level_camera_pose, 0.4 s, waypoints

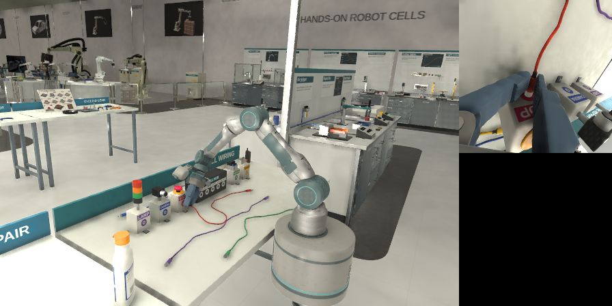R -186 689 1470, -29 85 -44, -47 -53 -71, 11. Base. Camera 736, 1 27 96, 100 -4 0
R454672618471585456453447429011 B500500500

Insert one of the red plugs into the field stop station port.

R453673618470585458452448429026
